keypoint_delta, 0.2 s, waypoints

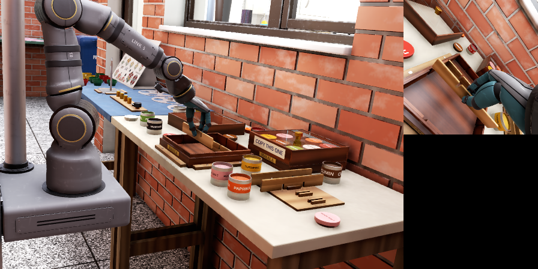R 14 306 1218, 4 100 -2, 87 -3 49, 0, tips 13 32 104, 17 45 105, 3 45 105. Base. Camera 1175, 2 25 97, 100 -9 0

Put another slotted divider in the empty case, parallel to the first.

R498503502507500498499500494t501510496i500493497m500497498 B500500500
